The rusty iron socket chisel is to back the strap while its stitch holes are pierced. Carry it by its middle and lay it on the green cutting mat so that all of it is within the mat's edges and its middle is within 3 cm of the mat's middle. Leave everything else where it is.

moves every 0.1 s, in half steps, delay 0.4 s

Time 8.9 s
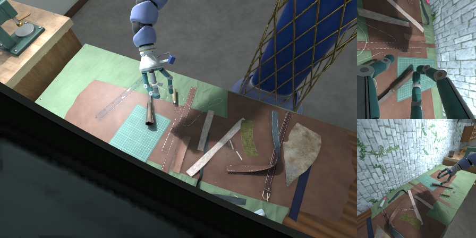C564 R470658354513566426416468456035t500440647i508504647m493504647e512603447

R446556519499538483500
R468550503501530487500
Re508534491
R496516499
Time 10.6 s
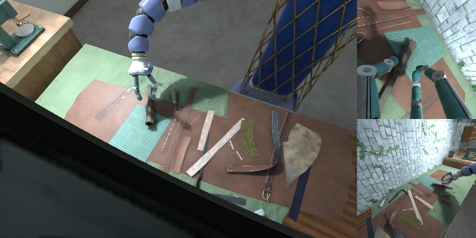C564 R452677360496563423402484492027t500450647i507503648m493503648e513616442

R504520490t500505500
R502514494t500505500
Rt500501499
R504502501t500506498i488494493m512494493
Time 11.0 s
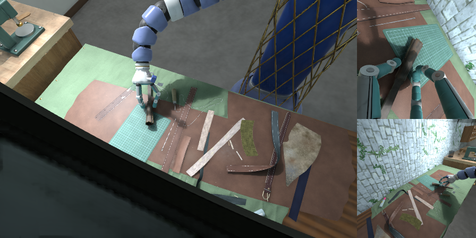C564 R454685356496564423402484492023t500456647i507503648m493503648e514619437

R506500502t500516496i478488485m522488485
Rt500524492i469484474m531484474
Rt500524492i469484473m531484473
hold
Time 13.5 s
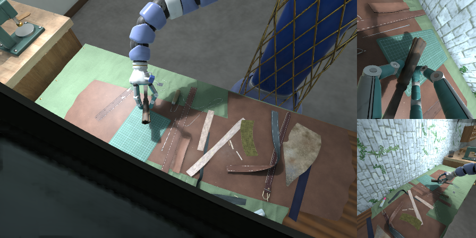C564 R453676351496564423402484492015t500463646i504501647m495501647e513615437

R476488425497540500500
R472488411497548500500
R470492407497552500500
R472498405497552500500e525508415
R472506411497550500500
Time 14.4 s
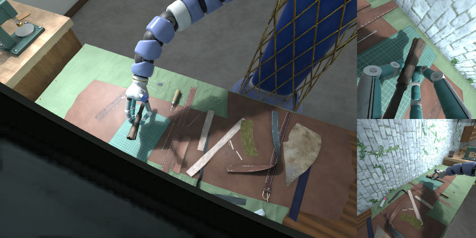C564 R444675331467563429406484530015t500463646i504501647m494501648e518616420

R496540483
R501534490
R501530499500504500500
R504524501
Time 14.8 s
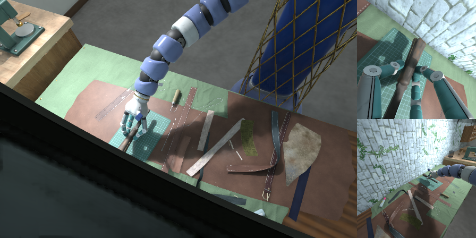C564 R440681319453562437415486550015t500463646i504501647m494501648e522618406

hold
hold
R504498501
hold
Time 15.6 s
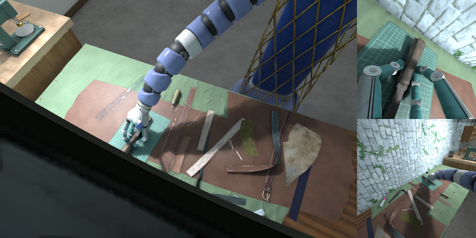C564 R440687318450561439416485553015t500463646i504501647m494501648e524622401

Rt500493500
Rt500504501
Rt500507502
Rt500506501
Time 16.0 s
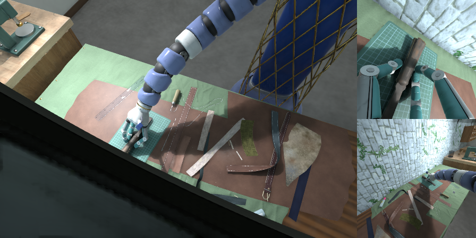C564 R440687318450561439416485553031t500447645i509505647m493503647e524622401

hold
hold
hold
R503476503t500507500i525514499m473516500
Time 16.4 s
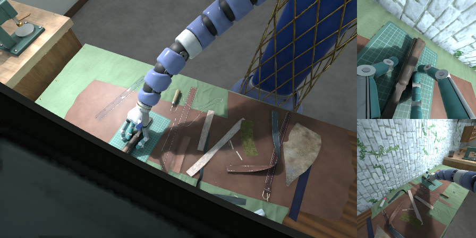C564 R440687318450561439416486553029t500452647i510506647m493504647e524622401

R505452507t500495500i535520499m464522500
R511422515t500481500i535520501m458525500
R517404523t500468500i538522499m461523499e486452570
R526396531t500471500i528516500m471516500e485452583
R533400538t500485500i521512498m481511498e486458594
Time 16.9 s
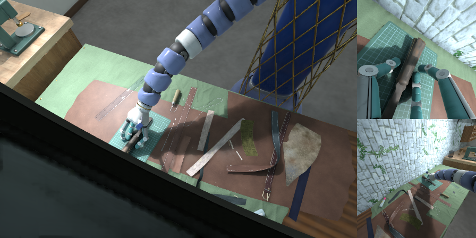C564 R440686318450561439416486553044t500456647i521512647m481511648e523620402

R540406546t500494500
R546412560500500500500t500496499
R552414565
R555430562t500499500e504458595
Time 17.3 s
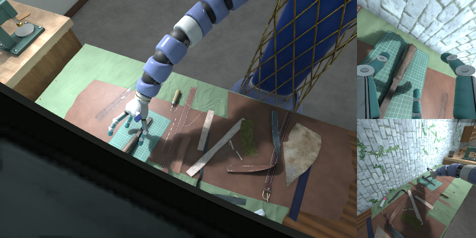C564 R442671321450561439417485553136t500422647i565537648m435538648e521612414

R547446552t500501500m499500500e510478576
R530466535e509494548
hold
hold
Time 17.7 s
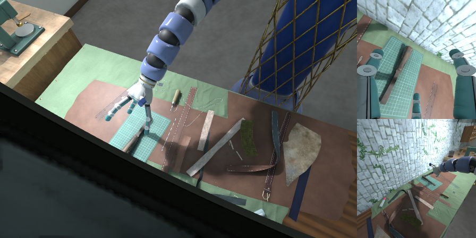C564 R449657330449561440417484554142t500417646i571541647m430541647e521604430

hold
R500498503
hold
hold
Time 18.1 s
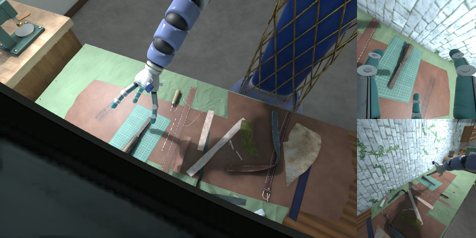C564 R454652335449561439417484553142t500418646i571541647m429541646e522603436

hold
hold
hold
hold
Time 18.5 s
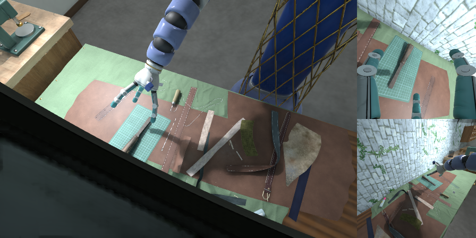C564 R454652335450561439417485553142t500418646i571541647m429541646e522603436

hold
hold
hold
hold
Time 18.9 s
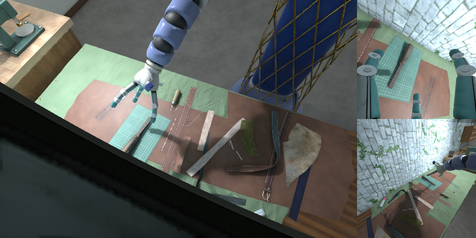C564 R454652335450561439417485553142t500418646i571541647m429541646e522603436

hold
hold
hold
hold
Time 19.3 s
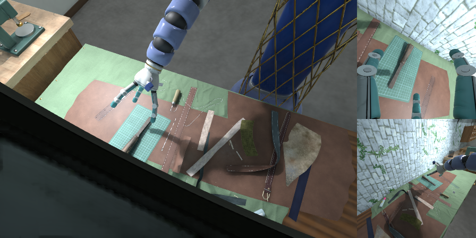C564 R454652335450561439417485553142t500418646i571541647m429541646e522603436

done
